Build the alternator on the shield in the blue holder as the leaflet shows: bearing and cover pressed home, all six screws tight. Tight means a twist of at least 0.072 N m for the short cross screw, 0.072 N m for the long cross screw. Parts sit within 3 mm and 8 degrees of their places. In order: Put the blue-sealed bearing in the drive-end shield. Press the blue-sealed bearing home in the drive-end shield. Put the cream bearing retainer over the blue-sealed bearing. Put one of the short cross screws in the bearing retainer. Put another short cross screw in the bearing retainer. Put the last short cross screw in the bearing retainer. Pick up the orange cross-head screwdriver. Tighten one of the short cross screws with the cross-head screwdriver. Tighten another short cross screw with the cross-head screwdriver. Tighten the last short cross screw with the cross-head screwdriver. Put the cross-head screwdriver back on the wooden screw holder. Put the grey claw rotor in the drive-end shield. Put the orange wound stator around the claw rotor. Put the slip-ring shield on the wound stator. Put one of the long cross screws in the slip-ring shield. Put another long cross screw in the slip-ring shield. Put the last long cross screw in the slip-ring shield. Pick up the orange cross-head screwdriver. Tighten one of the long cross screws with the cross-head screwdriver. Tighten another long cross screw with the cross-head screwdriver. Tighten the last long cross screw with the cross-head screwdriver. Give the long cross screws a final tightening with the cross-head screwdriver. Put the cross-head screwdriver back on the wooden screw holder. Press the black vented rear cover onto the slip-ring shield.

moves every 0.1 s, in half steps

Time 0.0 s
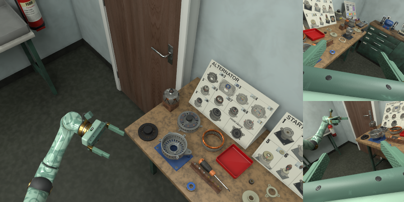C552 R496736244486507599599510514110e471776143 L457737377589514457458488410110e379762342

hold
R498494500e504488492 L498494500e490488501
R498480500e507464478 L498480500e474464504
R496462498e510440473 L498462498e466442506
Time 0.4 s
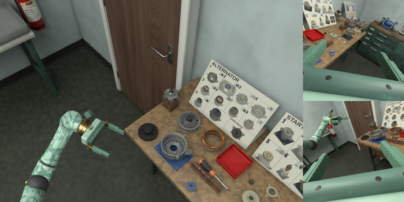C552 R496732244486507599599510514110e472772141 L457734377589514457458488410110e376758343

R496450498500500498500e510430473 L496450498e467432508
R498446498e511428479 L496444500e471430508
R502452498e507434482 L500452500e480438507
R502458500e503442486 L500460500e486446503
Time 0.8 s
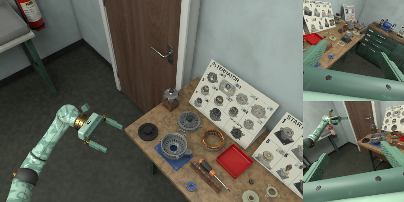C552 R496721243486507599599510514110e474757136 L457724376589514457458488410110e370744344

R500460500e501444488 L500460500e486448503
R498464500e501444486 L500462500e486446503
R500474498e497450486 L500474500e488452499
Re497468488 Le492472500
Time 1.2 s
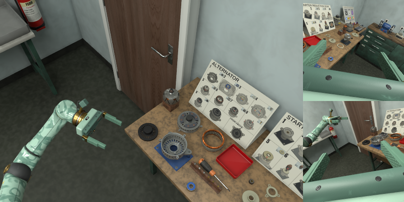C552 R496715244486507599599510513110e474746133 L457717377589514457458488410110e367733345

R500498500500500502500
hold
hold
hold
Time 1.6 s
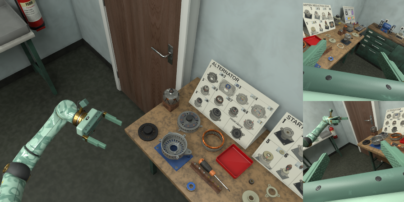C552 R496715244486507599599511513110e474744133 L457717377589514457458488410110e367732345

hold
B502502501
B504505503
R502500502 B507509505
